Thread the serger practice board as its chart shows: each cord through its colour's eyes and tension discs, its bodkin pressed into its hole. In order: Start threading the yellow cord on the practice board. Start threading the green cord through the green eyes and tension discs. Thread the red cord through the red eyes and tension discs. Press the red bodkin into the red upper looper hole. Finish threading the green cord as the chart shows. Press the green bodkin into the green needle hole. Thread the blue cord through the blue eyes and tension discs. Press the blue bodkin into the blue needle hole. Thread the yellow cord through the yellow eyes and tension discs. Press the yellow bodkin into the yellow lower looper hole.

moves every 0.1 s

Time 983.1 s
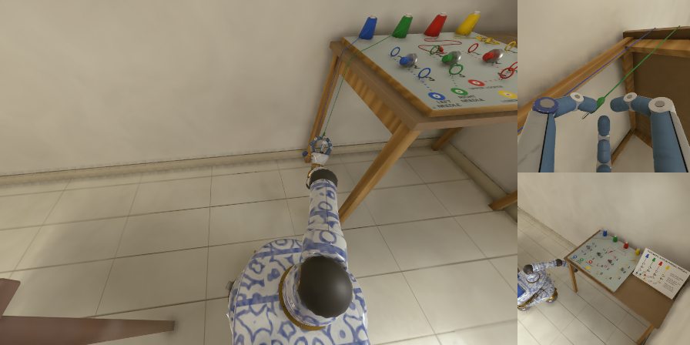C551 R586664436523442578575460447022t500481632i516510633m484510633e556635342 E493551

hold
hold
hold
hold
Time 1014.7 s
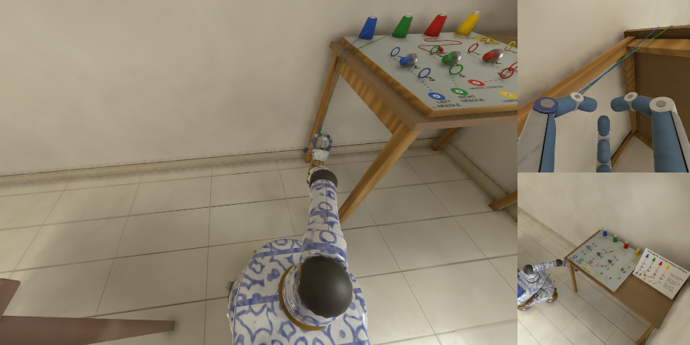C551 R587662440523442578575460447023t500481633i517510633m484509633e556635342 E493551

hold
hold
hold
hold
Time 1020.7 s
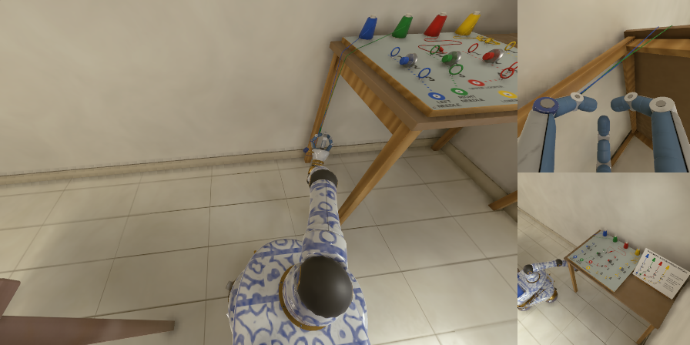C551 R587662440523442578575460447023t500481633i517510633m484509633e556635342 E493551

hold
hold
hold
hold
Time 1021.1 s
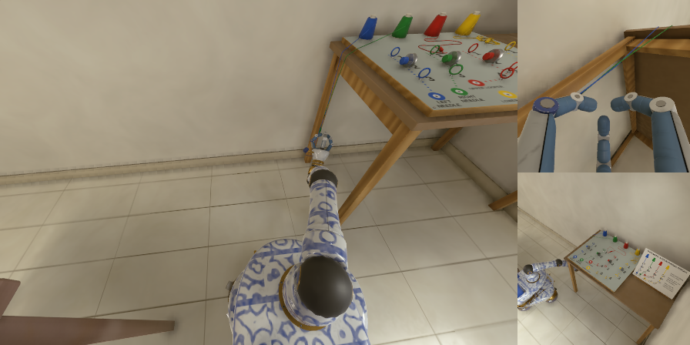C551 R587662440523442578575460447023t500481633i517510633m484509633e556635342 E493551

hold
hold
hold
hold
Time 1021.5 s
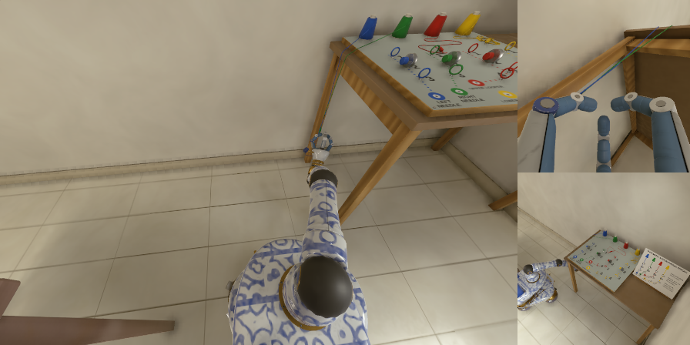C551 R587662440523442578575460447023t500481633i517510633m484509633e556635342 E493551

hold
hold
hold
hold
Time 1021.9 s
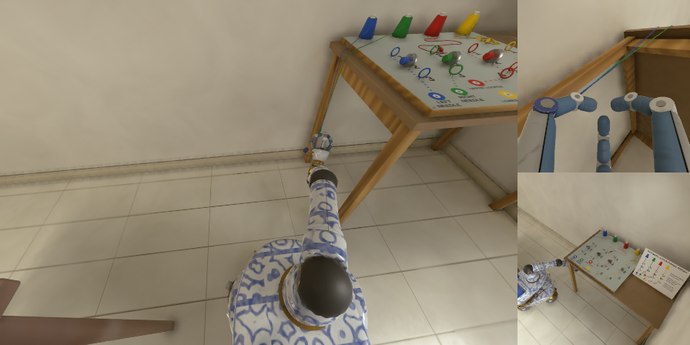C551 R587662440523442578575460447023t500481633i517510633m484509633e556635342 E493551

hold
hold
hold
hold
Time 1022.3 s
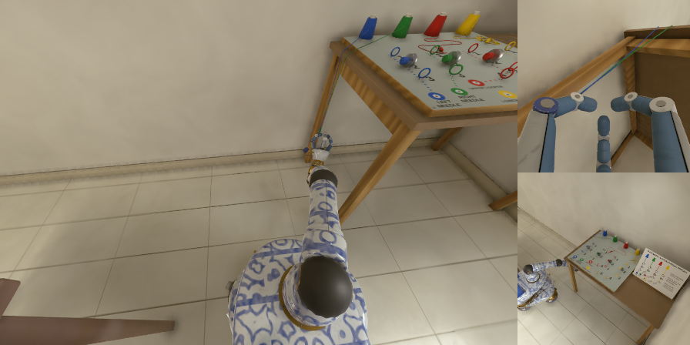C551 R587662440523442578575460447023t500481633i517510633m484509633e556635342 E493551

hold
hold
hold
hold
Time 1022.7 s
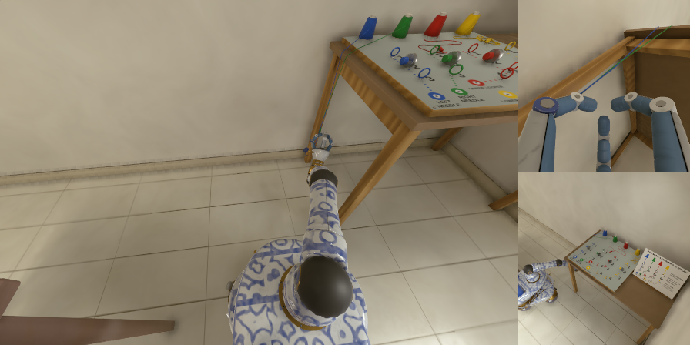C551 R587662440523442578575460447023t500481633i517510633m484509633e556635342 E493551

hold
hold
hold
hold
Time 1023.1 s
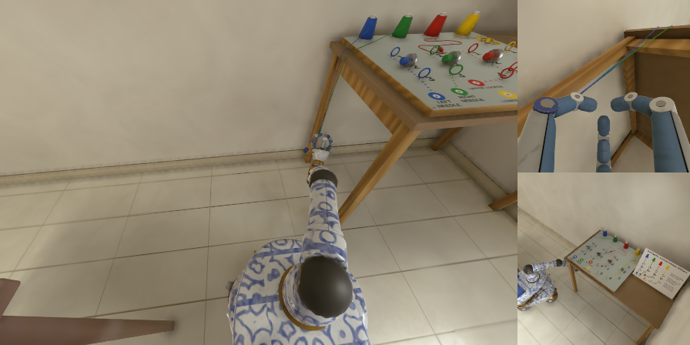C551 R587662440523442578575460447023t500481633i517510633m484509633e556635342 E493551

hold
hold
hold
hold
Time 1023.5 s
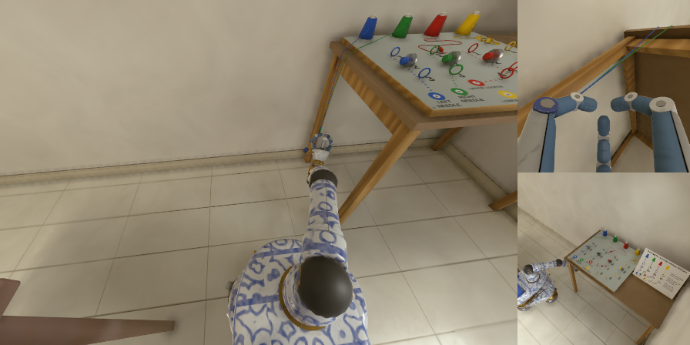C551 R587662440523442578575460447023t500481633i517510633m484509633e556635342 E493551

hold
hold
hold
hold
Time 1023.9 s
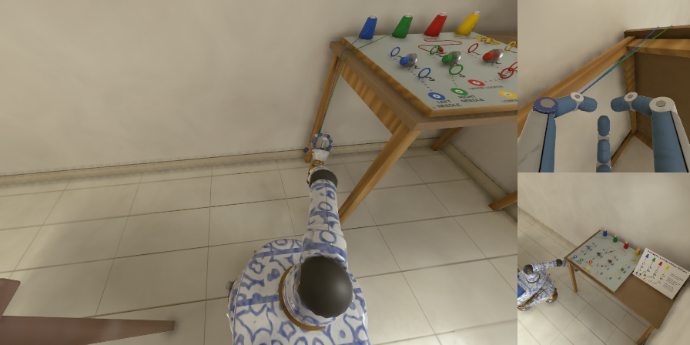C551 R587662440523442578575460447023t500481633i517510633m484509633e556635342 E493551

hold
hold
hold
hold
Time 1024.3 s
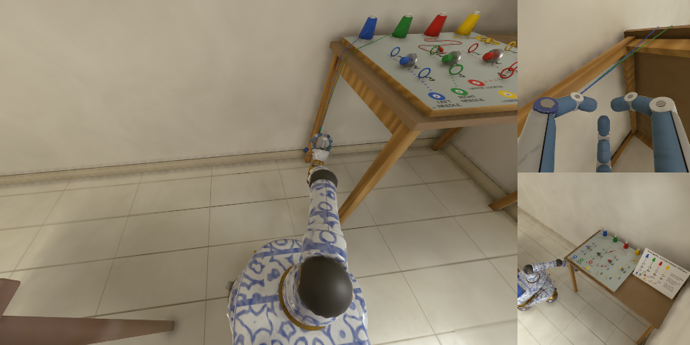C551 R587662440523442578575460447023t500481633i517510633m484509633e556635342 E493551

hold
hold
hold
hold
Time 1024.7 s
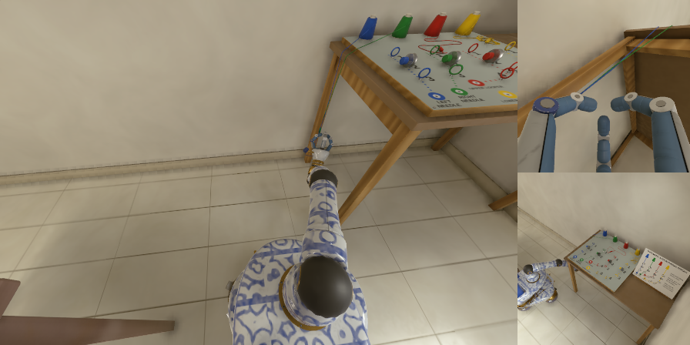C551 R587662440523442578575460447023t500481633i517510633m484509633e556635342 E493551

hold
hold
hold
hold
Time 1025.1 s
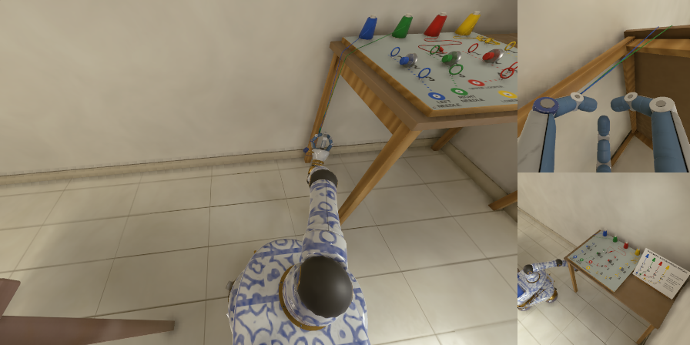C551 R587662440523442578575460447023t500481633i517510633m484509633e556635342 E493551

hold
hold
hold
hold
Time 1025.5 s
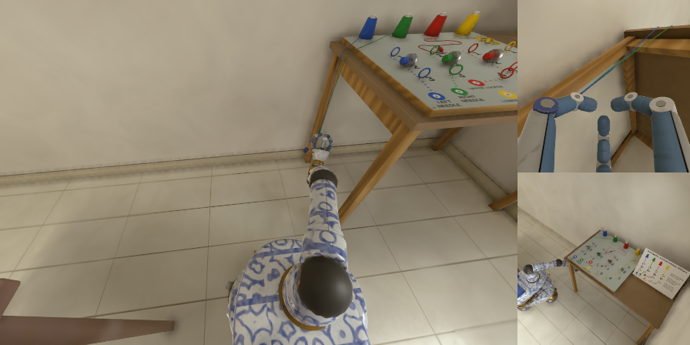C551 R587662440523442578575460447023t500481633i517510633m484509633e556635342 E493551

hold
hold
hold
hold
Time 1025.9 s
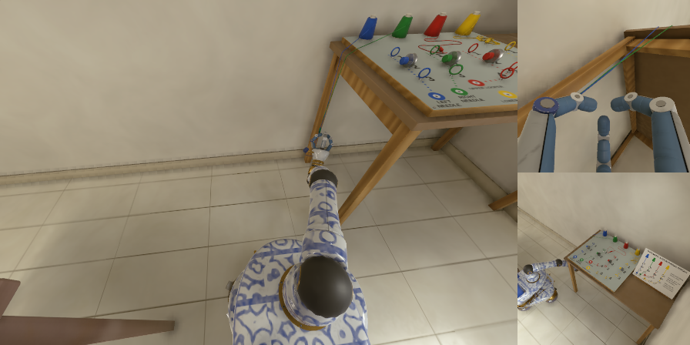C551 R587662440523442578575460447023t500481633i517510633m484509633e556635342 E493551

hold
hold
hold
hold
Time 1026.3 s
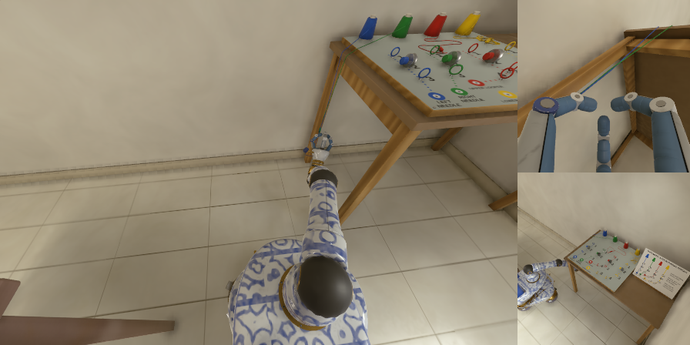C551 R587662440523442578575460447023t500481633i517510633m484509633e556635342 E493551

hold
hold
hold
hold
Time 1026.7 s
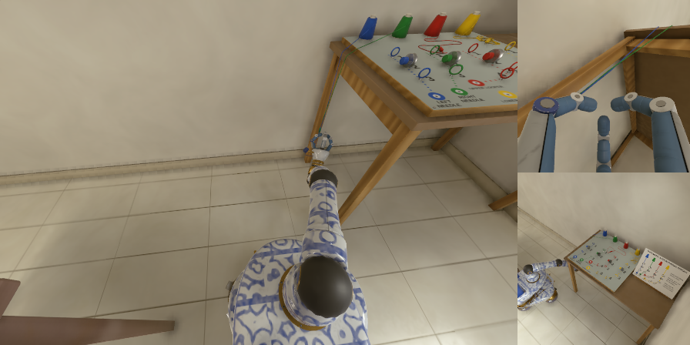C551 R587662440523442578575460447023t500481633i517510633m484509633e556635342 E493551

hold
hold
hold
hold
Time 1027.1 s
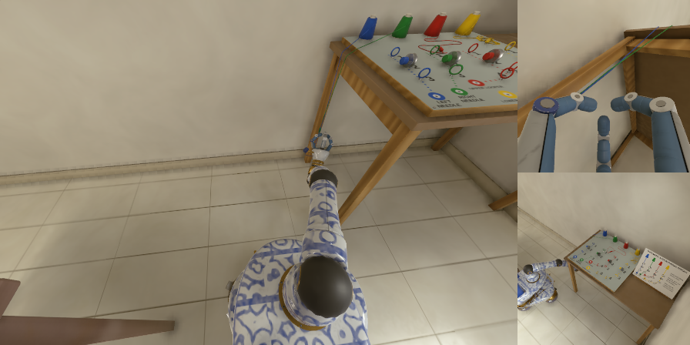C551 R587662440523442578575460447023t500481633i517510633m484509633e556635342 E493551

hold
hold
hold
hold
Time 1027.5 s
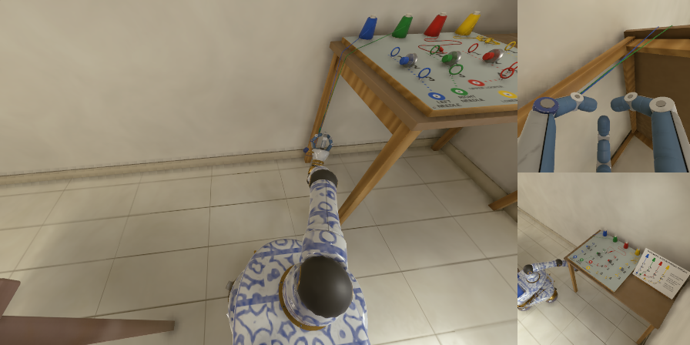C551 R587662440523442578575460447023t500481633i517510633m484509633e556635342 E493551

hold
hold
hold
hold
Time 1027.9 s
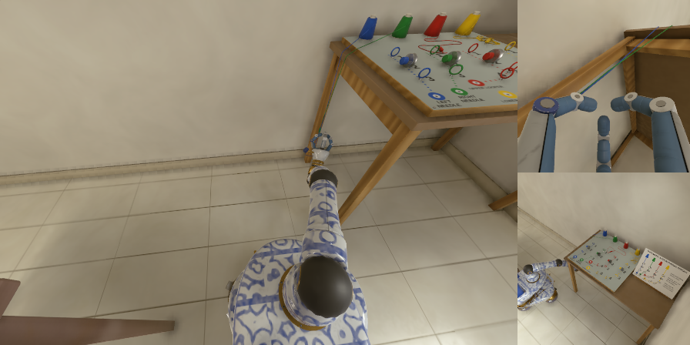C551 R587662440523442578575460447023t500481633i517510633m484509633e556635342 E493551

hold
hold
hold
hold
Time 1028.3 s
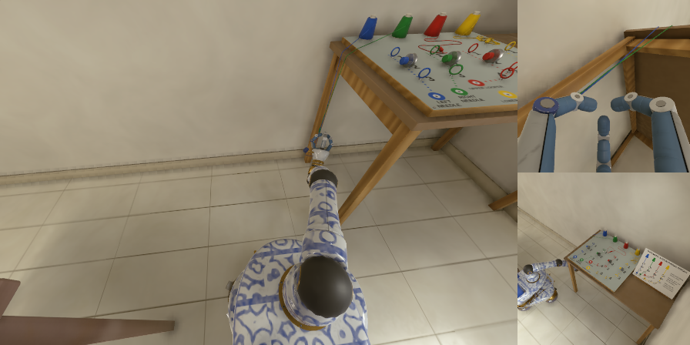C551 R587662440523442578575460447023t500481633i517510633m484509633e556635342 E493551

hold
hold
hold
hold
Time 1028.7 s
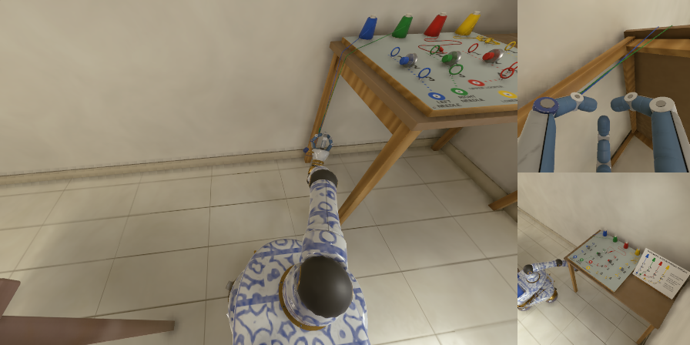C551 R587662440523442578575460447023t500481633i517510633m484509633e556635342 E493551

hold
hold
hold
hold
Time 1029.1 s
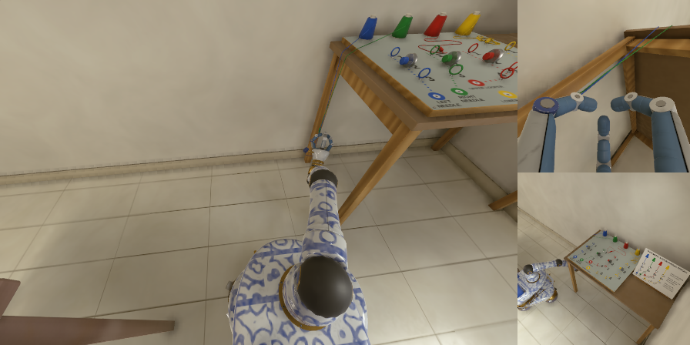C551 R587662440523442578575460447023t500481633i517510633m484509633e556635342 E493551

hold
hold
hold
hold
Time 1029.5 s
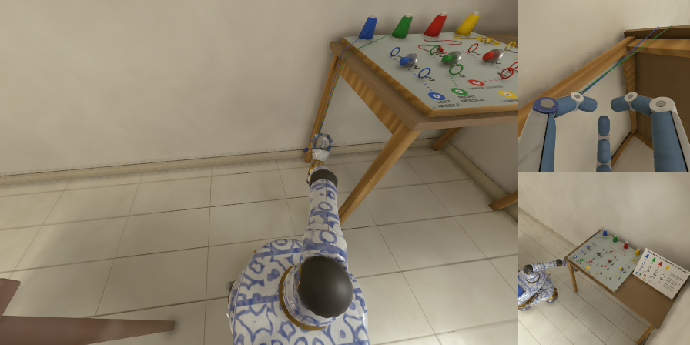C551 R587662440523442578575460447023t500481633i517510633m484509633e556635342 E493551

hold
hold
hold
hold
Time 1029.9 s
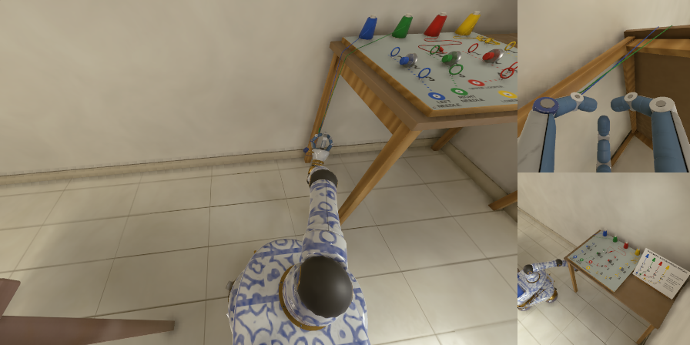C551 R587662440523442578575460447023t500481633i517510633m484509633e556635342 E493551

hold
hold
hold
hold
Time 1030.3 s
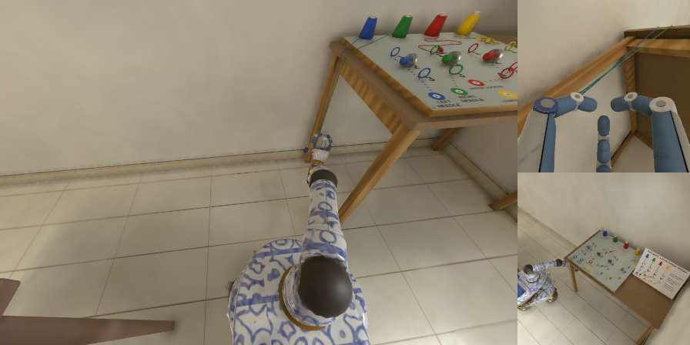C551 R587662440523442578575460447023t500481633i517510633m484509633e556635342 E493551

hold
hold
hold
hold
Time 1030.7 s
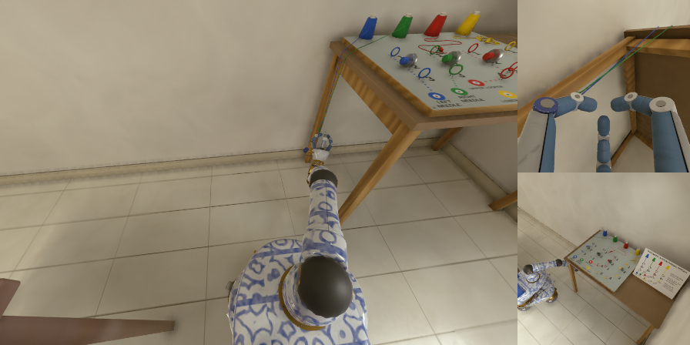C551 R587662440523442578575460447023t500481633i517510633m484509633e556635342 E493551

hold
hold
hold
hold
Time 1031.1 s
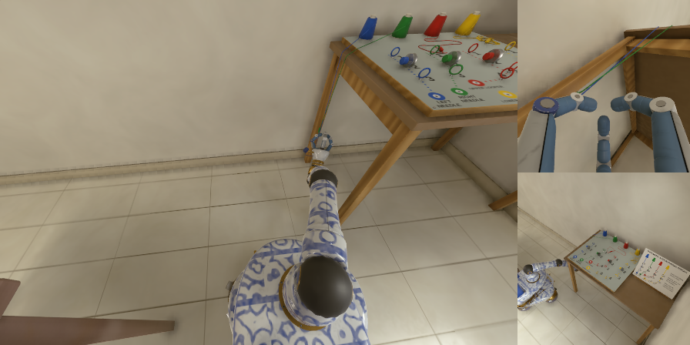C551 R587662440523442578575460447023t500481633i517510633m484509633e556635342 E493551

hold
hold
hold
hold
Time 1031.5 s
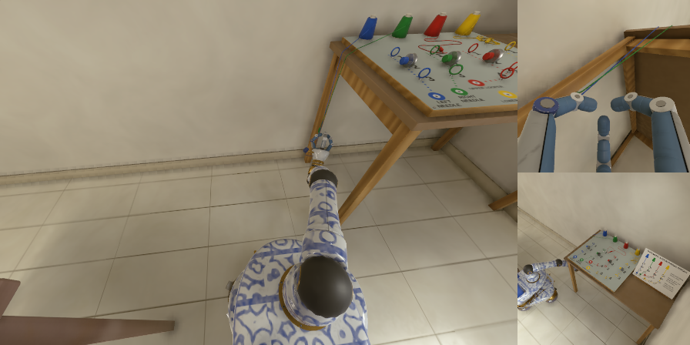C551 R587662440523442578575460447023t500481633i517510633m484509633e556635342 E493551

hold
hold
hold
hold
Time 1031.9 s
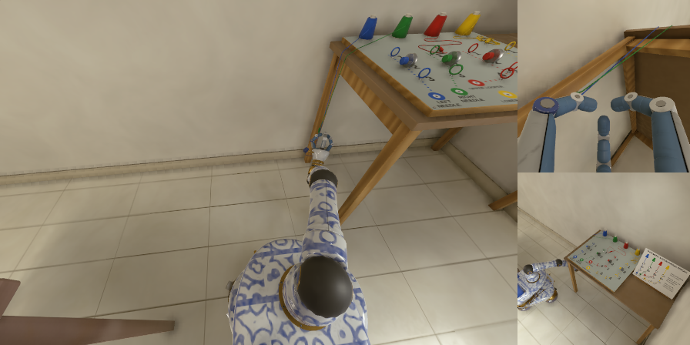C551 R587662440523442578575460447023t500481633i517510633m484509633e556635342 E493551

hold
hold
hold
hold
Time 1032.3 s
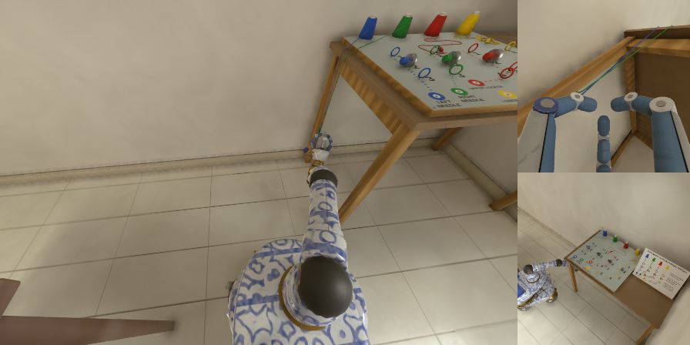C551 R587662440523442578575460447023t500481633i517510633m484509633e556635342 E493551

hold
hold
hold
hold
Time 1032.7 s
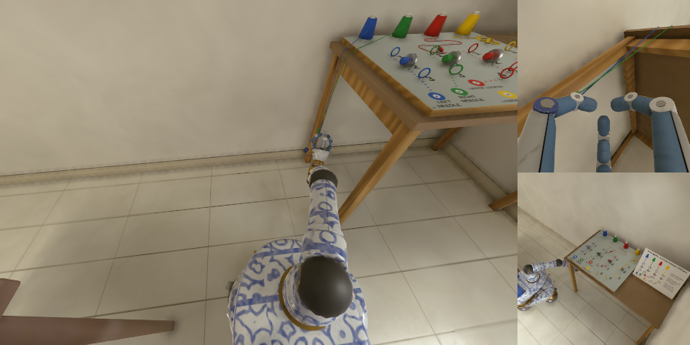C551 R587662440523442578575460447023t500481633i517510633m484509633e556635342 E493551

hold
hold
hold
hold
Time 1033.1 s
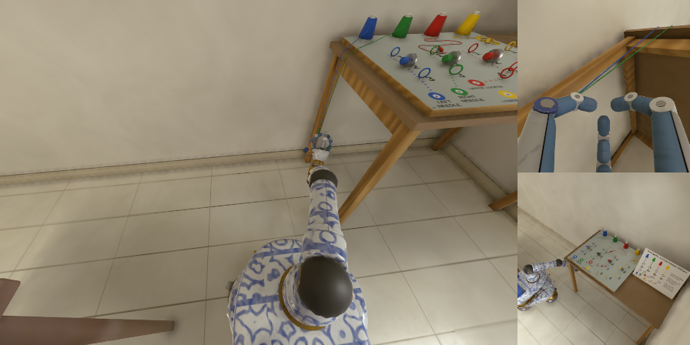C551 R587662440523442578575460447023t500481633i517510633m484509633e556635342 E493551

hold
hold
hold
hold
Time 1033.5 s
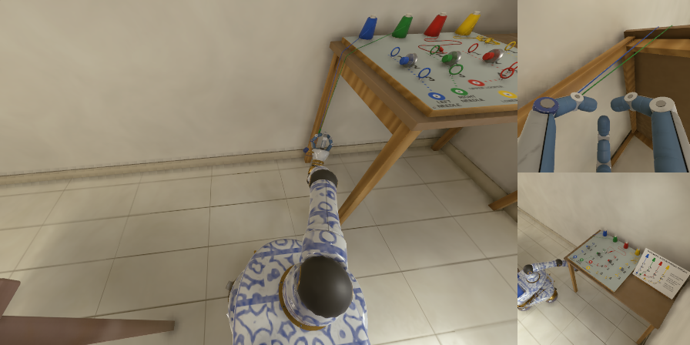C551 R587662440523442578575460447023t500481633i517510633m484509633e556635342 E493551

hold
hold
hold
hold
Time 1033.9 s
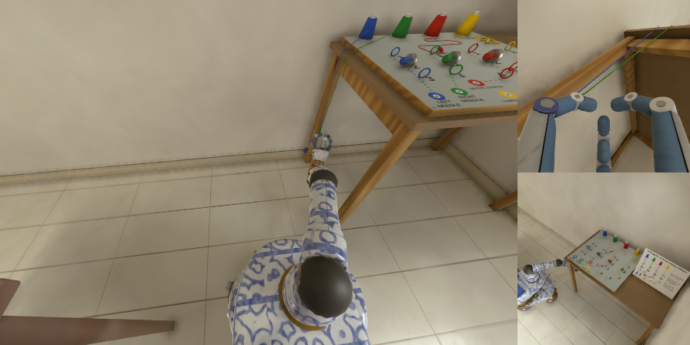C551 R587662440523442578575460447023t500481633i517510633m484509633e556635342 E493551

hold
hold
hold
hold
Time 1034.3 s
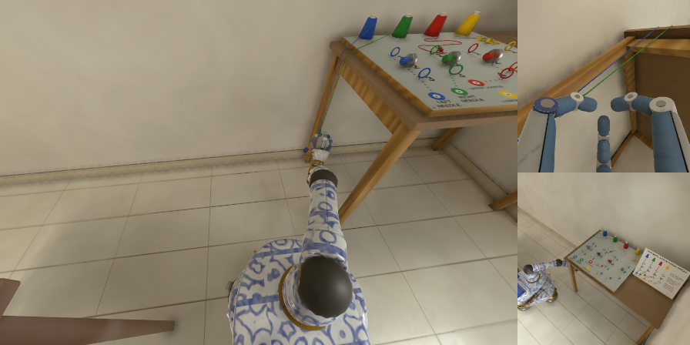C551 R587662440523442578575460447023t500481633i517510633m484509633e556635342 E493551

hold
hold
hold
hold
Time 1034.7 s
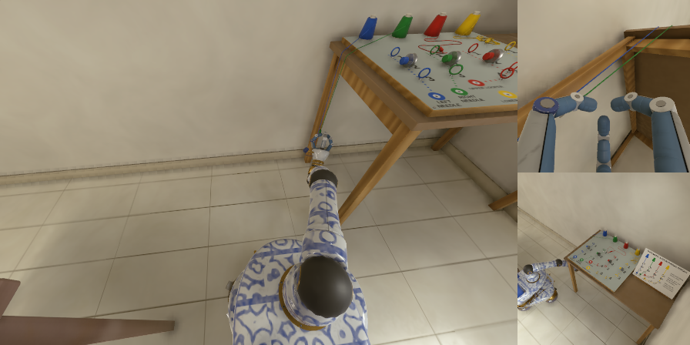C551 R587662440523442578575460447023t500481633i517510633m484509633e556635342 E493551

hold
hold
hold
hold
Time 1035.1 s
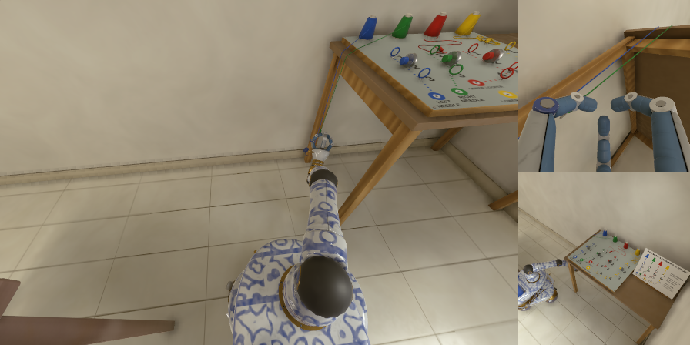C551 R587662440523442578575460447023t500481633i517510633m484509633e556635342 E493551

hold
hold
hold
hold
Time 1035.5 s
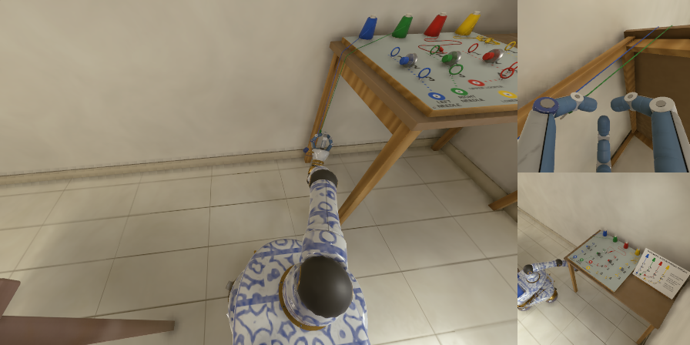C551 R587662440523442578575460447023t500481633i517510633m484509633e556635342 E493551

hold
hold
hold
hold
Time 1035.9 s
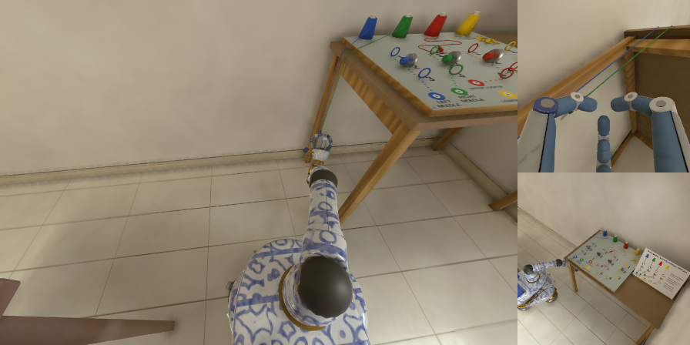C551 R587662440523442578575460447023t500481633i517510633m484509633e556635342 E493551

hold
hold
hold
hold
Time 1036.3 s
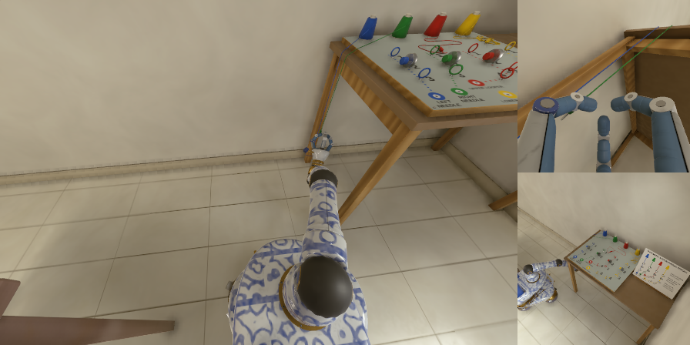C551 R587662440523442578575460447023t500481633i517510633m484509633e556635342 E493551

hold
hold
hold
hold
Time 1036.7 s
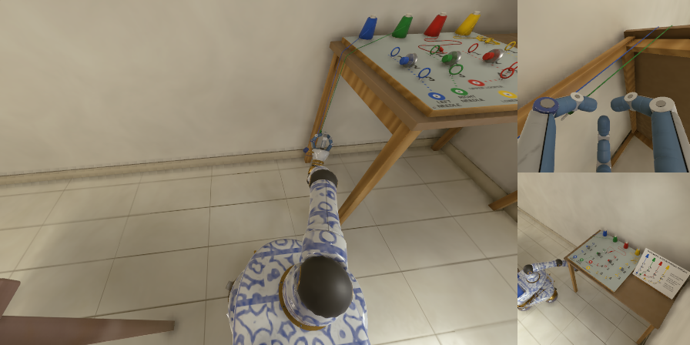C551 R587662440523442578575460447023t500481633i517510633m484509633e556635342 E493551

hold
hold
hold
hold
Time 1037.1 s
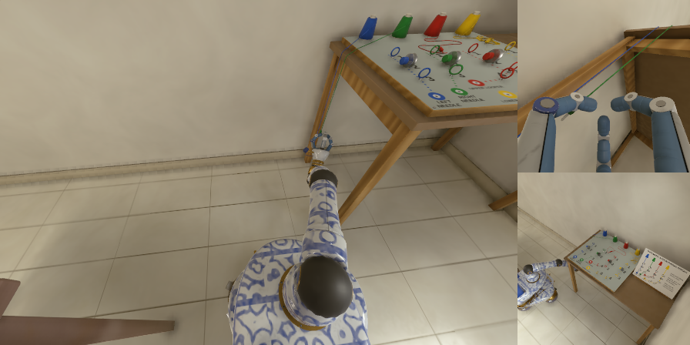C551 R587662440523442578575460447023t500481633i517510633m484509633e556635342 E493551

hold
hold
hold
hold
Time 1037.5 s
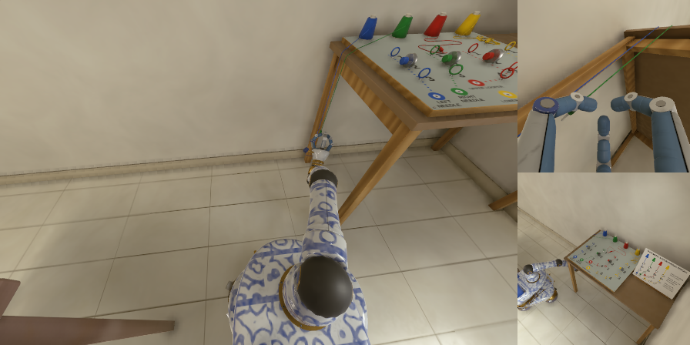C551 R587662440523442578575460447023t500481633i517510633m484509633e556635342 E493551

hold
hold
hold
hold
